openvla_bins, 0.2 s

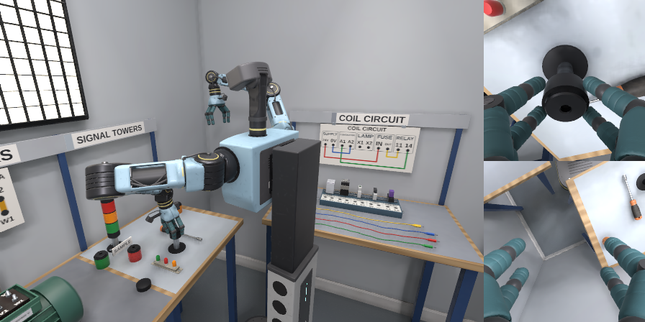R -121 -210 1294, 11 97 19, -76 21 -62, 81, tips 19 -48 131, 19 49 131, -19 49 131, -19 -49 131. L -285 300 1043, 15 90 40, -66 -21 72, 37, tips 20 27 130, 19 -27 131, -19 -28 131, -19 28 131. Base. Camera 674, -2 -96 -29

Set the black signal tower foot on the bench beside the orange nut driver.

132 160 110 111 160 127 169 128 125 128 128 131 128 128 131 128 128 125 128 127 110 121 128 118 125 104 127 129 128 128 128 128 128 128 128 128 130 128 128 128 128
